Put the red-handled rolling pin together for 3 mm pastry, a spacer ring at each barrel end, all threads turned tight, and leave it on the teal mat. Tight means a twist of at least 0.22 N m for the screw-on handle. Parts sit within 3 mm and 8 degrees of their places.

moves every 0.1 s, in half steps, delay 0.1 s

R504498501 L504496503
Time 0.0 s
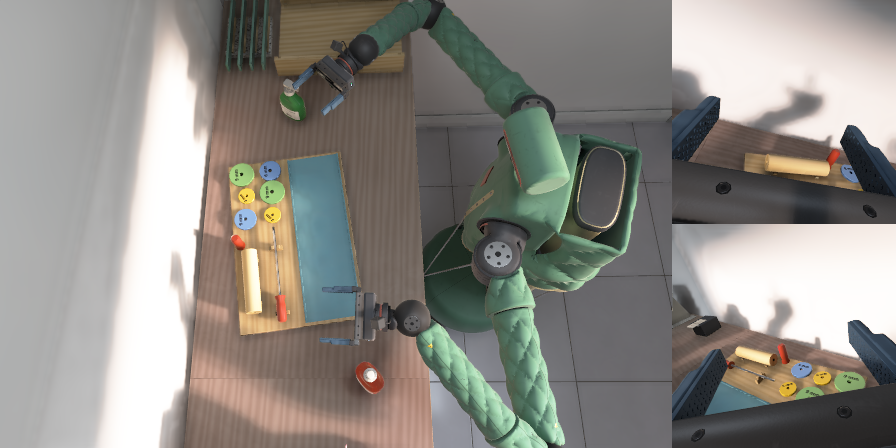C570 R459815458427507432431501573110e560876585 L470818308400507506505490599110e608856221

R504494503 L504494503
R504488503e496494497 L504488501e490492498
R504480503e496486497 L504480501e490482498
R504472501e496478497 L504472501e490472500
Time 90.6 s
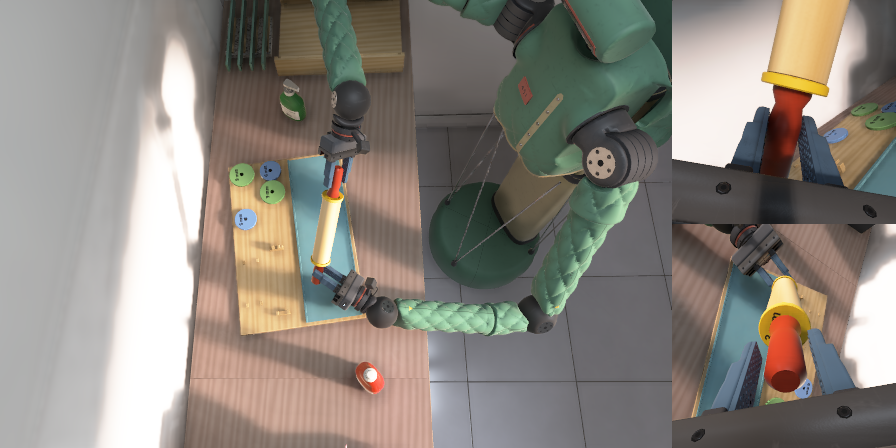C570 R479797386479578442436444447043e482764544 L463850346418480553532561573027e629901322

R503496503523410566500
R501496503523412566500e499496496
R503498503523410566500
R504496501523410566500
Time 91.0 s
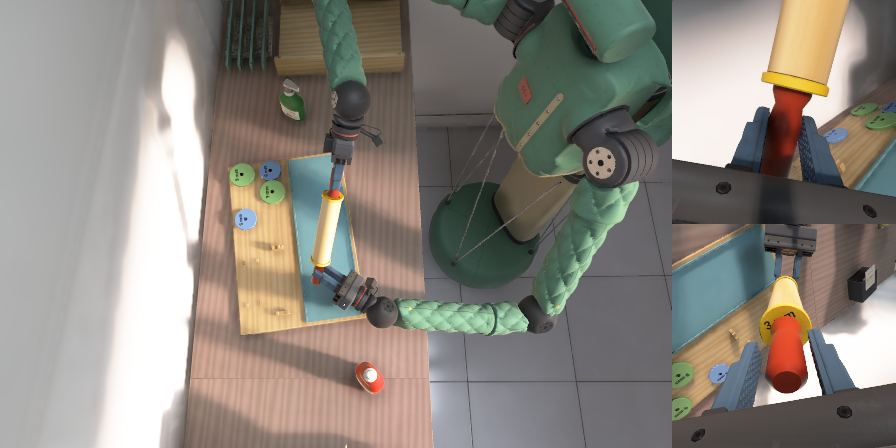C570 R479797386479578441511442419043e482762544 L463850346418480553532561573027e629901322

R504498501524410569500e498498493
R501496503522412568500
R503496503523412566500
R503498503523414564500e498500493
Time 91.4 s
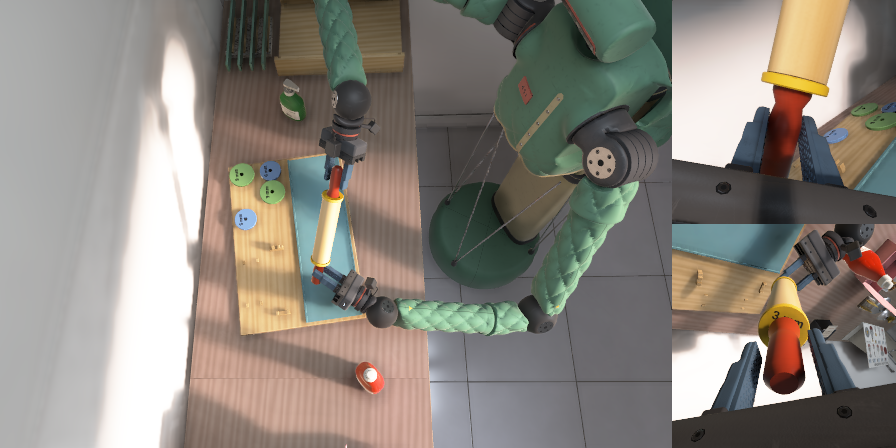C570 R479797386479578441579478443043e483760544 L463850346418480553532561573027e629901322

R504498501521422559500
R502496501516438547476
R501496503505480516500
R501496503493524483500e497508491
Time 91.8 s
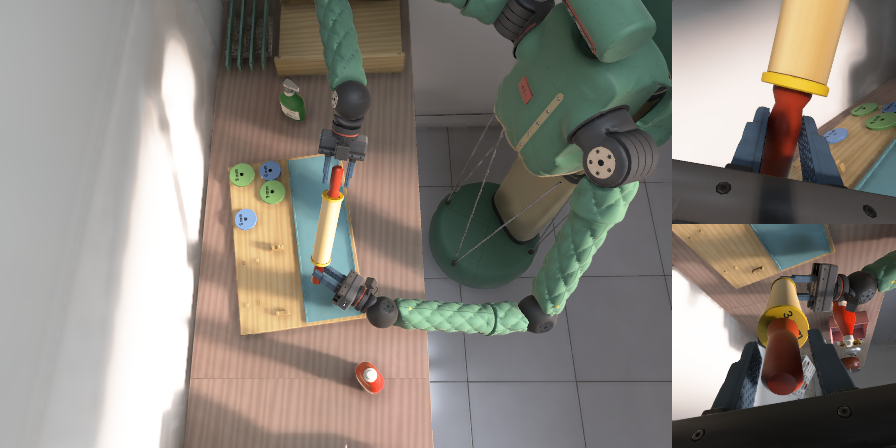C570 R480797386479578441598515485043e483759544 L463850346418480553532561573027e629901322

R503498503485558455500
R503498503479578441500
R503498503477588434500e494514492
R503498503477588434500
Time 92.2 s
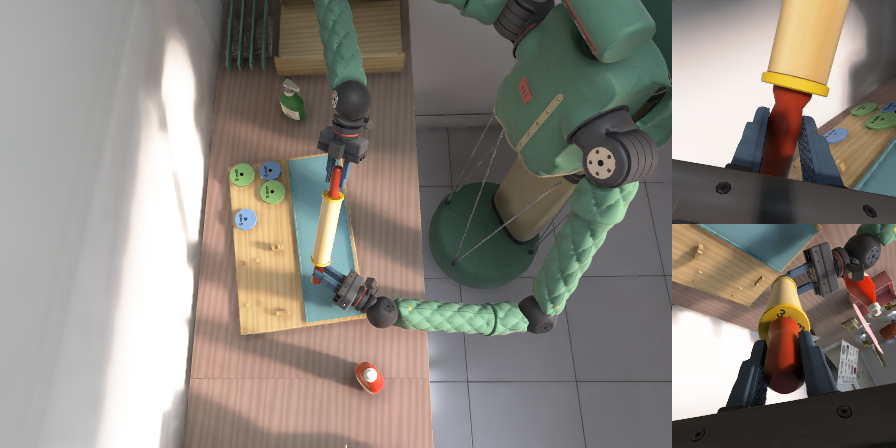C570 R479797386479578441583482447027e483760544 L463850346418480553532561572027e629901322

R503498503477588434500
R503498503477588434500e493518489
R501498503476592431500
R501496503478590432500e494512486
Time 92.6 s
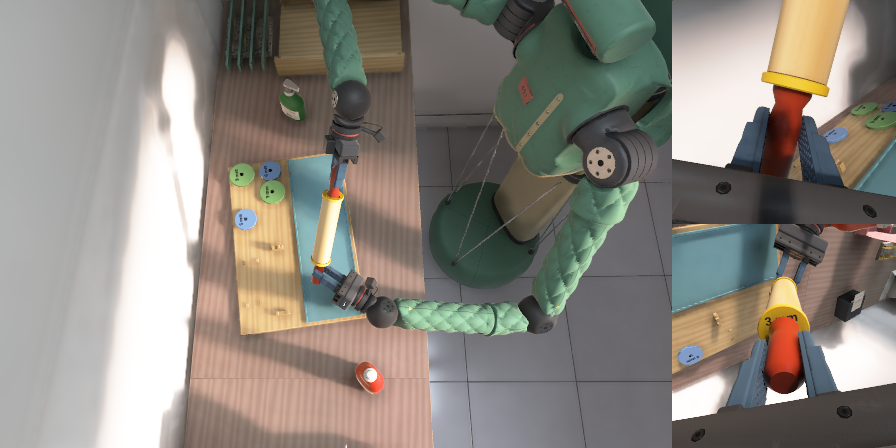C570 R479797386479578441520444420027e483762544 L463850346418480553532561572027e629901322

R501498503478590432500
R503498503478590432500e495512490
R503498503478590432500
R503498503480588433500
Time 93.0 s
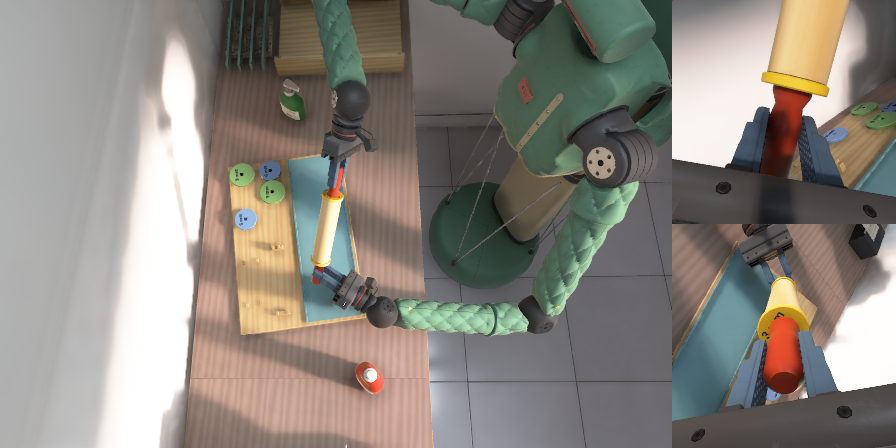C570 R479797386479578441443441443027e482764544 L463850346418480553532561572027e629901322

R503498503480590433500e494514487
R503498503479590430500
R503498503480588433500
R503498503478588432500e495514490
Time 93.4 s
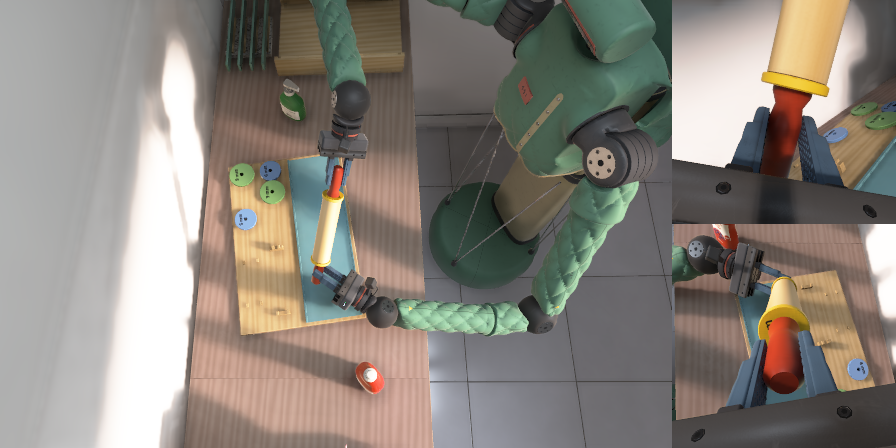C570 R479797386479578441403476503027e482766544 L463850346418480553532561572027e629901322

R503498503478586432500
R503498503478588432500
R506498502478588432500
R504498501479590430500e494518487
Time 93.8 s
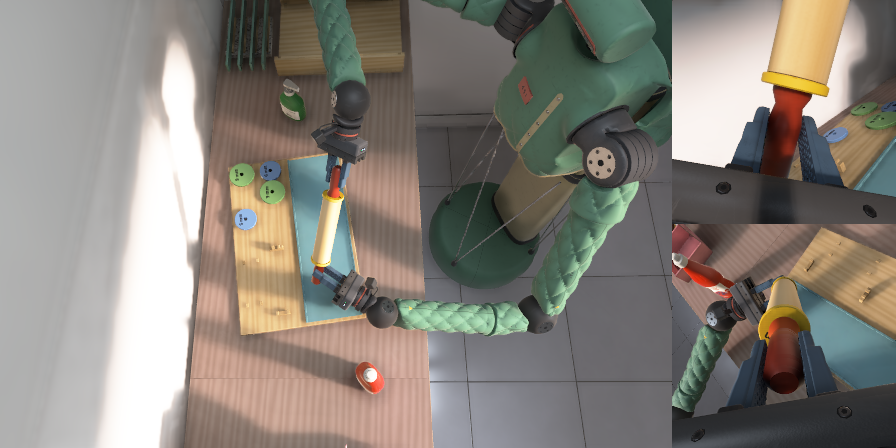C570 R479797386480578441418520554027e481768544 L463850346418480554532562572027e629901322

R503498503479588430500
R503498503478586432500
R503498503478588432500e495518490
R504496501478590432500
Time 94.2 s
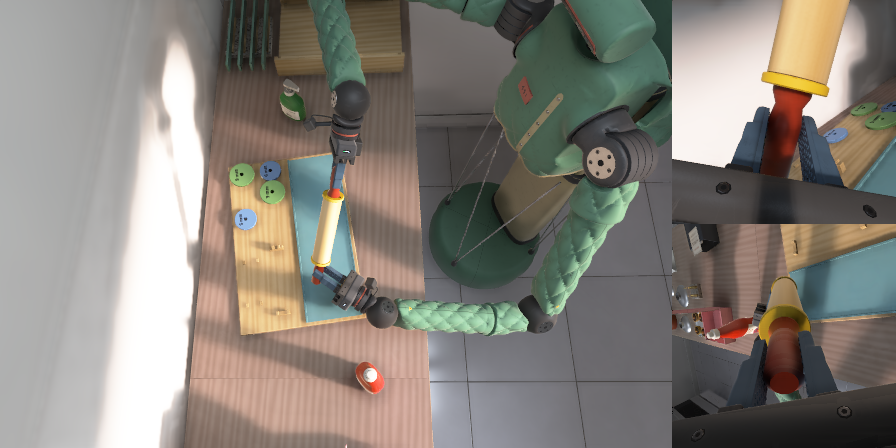C570 R479797386480578441494560580027e480771543 L463850346418480554532562572027e629901322

R504498501477586434500
R503498503477586434500
R503498503480578439500e495518488
R503498503485564449500
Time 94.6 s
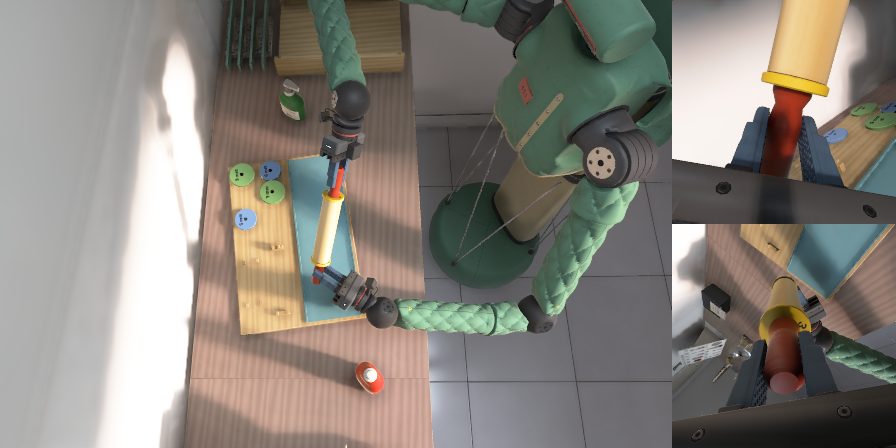C570 R479797386479578441566556550027e480774543 L463850346418480554532561572027e629901322

R504498501491538470500
hold
hold
hold
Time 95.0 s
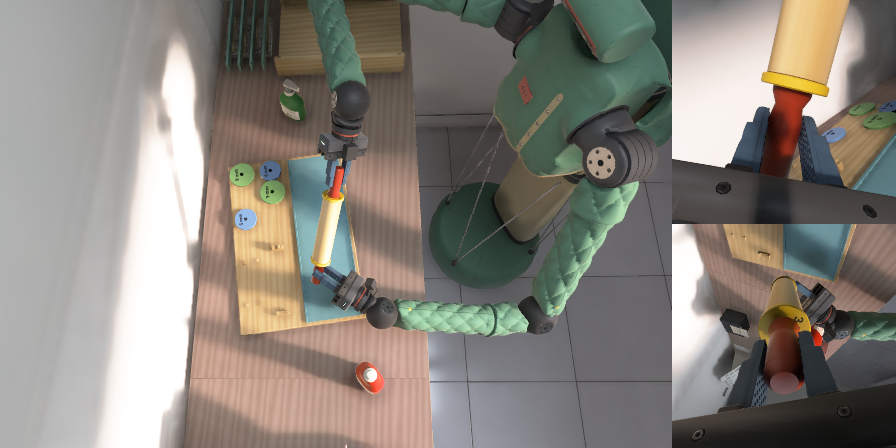C570 R479797386479578441584545531027e480775542 L463850346418480554533561572027e629901322

R503498503501502498526
hold
hold
hold
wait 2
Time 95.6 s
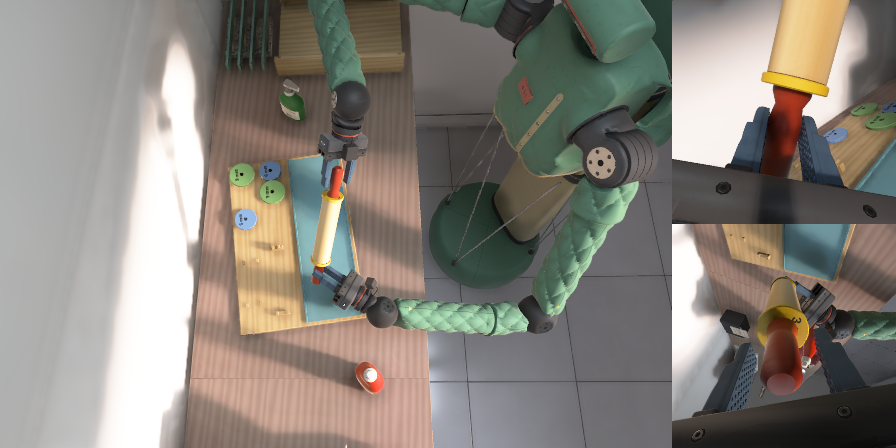C570 R479797386480578441584545530053e480775542 L463850346418480553532561573027e629901322

R504490506
R506482513
R505462525
R501438536
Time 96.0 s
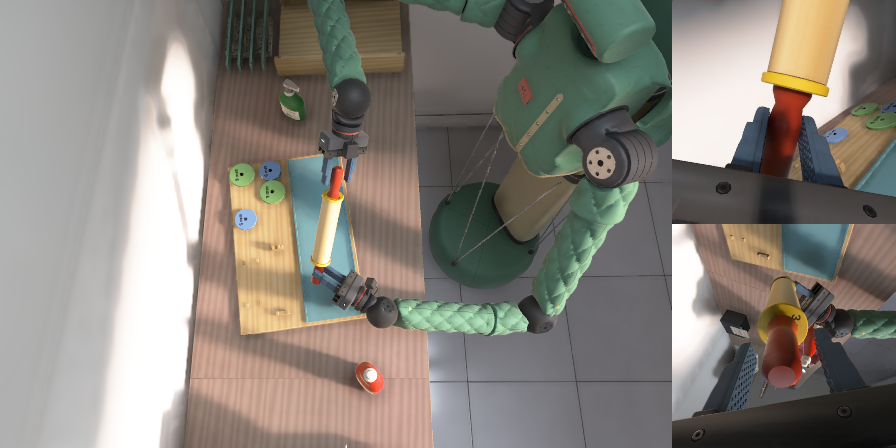C570 R480796387480578441584544530053e480775543 L463850346418480553532561573027e629901322

R488422536e508476520
R470420528e506476513
R463432516e503482499
R474454510
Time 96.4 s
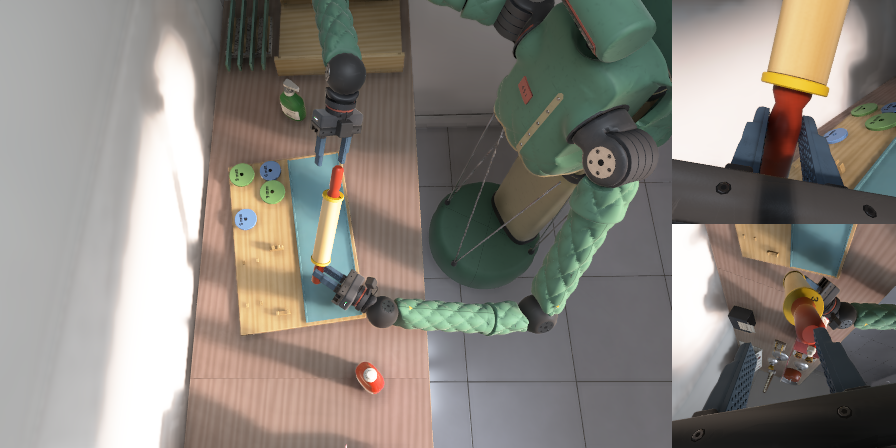C570 R477782393480578441584545530053e482769547 L463850346418480553532561572027e629901322

R488474505
R497488503
hold
R505496504
